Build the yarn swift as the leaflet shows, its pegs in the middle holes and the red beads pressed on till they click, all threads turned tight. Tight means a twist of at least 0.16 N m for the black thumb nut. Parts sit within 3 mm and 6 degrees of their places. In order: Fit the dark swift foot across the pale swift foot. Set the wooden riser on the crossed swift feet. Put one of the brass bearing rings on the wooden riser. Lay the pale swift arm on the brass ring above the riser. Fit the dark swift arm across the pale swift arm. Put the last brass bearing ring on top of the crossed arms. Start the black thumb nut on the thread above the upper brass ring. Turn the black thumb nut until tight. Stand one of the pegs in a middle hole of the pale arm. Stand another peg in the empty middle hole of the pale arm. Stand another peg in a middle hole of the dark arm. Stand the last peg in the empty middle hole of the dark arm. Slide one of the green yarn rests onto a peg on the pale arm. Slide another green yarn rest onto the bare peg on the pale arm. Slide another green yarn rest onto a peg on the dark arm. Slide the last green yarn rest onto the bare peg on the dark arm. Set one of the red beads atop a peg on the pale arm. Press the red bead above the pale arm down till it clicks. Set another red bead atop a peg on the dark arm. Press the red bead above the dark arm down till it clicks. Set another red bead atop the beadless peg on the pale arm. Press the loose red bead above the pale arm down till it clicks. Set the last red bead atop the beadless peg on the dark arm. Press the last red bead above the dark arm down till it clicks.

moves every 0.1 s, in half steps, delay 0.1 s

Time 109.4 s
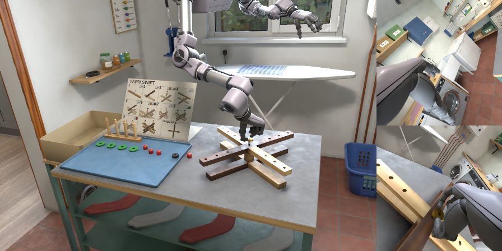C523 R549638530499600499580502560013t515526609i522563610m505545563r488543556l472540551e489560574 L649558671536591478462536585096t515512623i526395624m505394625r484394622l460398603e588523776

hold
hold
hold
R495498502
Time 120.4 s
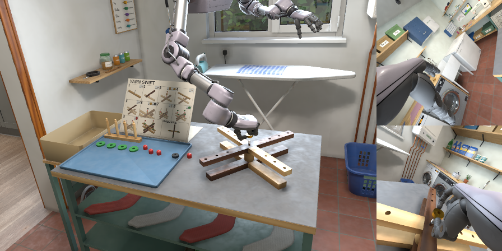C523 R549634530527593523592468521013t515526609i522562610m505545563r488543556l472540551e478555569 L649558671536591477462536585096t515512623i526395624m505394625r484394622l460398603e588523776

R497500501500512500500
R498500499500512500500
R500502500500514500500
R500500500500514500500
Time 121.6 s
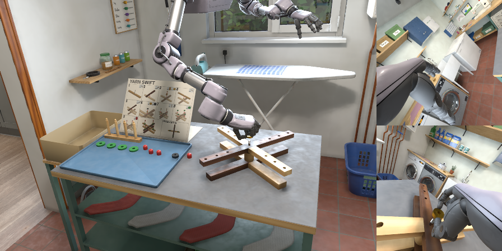C523 R549634529532594515595469495013t515526609i522562610m505545563r488543556l472540551e468556575 L649558671536591477462536585096t515512623i526395624m505394625r484394622l460398603e588523776

R500500500502512501500
R501500498500512500500
R500502500500514500500
R499502502500514500500
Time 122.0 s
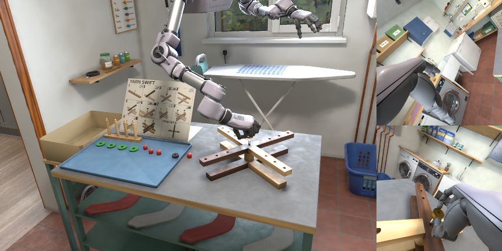C523 R549634529533593514594469487013t515526609i522562610m505545563r488543556l472540551e466556577 L649558671536591477462536585096t515512623i526395624m505394625r484394622l460398603e588523776

R500500500500512500500
R500500500500510500500
hold
R500500500500502500500
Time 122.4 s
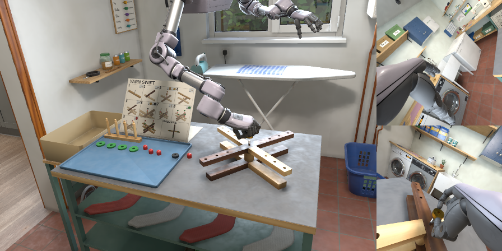C523 R549634529534593510592469478013t515526609i522562610m505545563r488543556l472540551e464557580 L649558671536591477462536585096t515512623i526395624m505394625r484394622l460398603e588523776

hold
hold
hold
R501508503
R501514503
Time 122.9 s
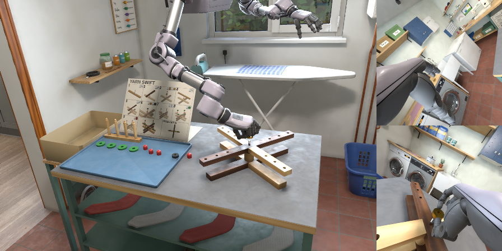C523 R549634529534593510592469477013t515526609i522562610m505545563r488543556l472540551e464557580 L649558671536591477462536585096t515512623i526395624m505394625r484394622l460398603e588523776

R501518503
R500516500
R500516500
R500514500
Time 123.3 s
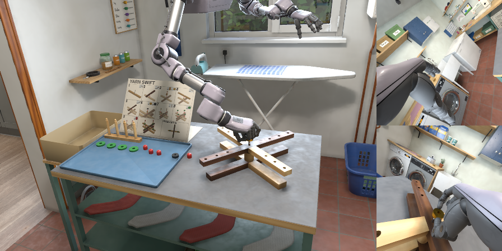C523 R549637529534593510592469477013t515526609i522562610m505545563r488543556l472540551e466558580 L649558671536591477462536585096t515512623i526395624m505394625r484394622l460398603e588523776

R500508500
hold
hold
R500506500
R500510500
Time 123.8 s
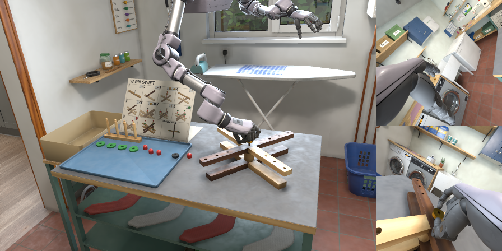C523 R549639529534593510592469477013t515526609i522562610m505545563r488543556l472540551e467558580 L649558671536591477462536585096t515512623i526395624m505394625r484394622l460398603e588523776

R500514500
R500512500
R500508500
hold
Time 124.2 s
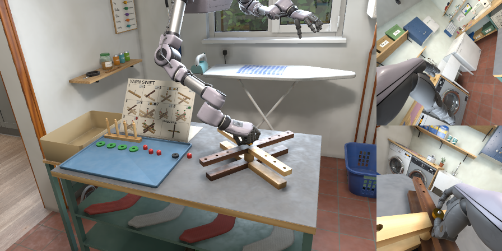C523 R549642529534593510592469477013t515526609i522562610m505545563r488543556l472540551e469559580 L649558671536591477462536585096t515512623i526395624m505394625r484394622l460398603e588523776

hold
hold
R500504500
R500506500
hold
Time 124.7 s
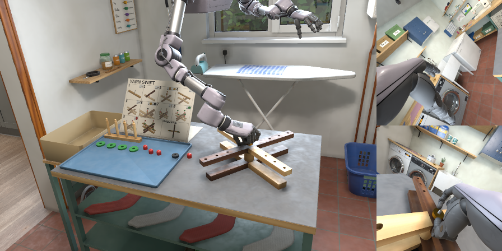C523 R549642529534593510592469477013t515526609i522562610m505545563r488543556l472540551e470559580 L649558671536591477462536585096t515512623i526395624m505394625r484394622l460398603e588523776

hold
hold
Rt501503500i500495497
Rt500501500i500498499
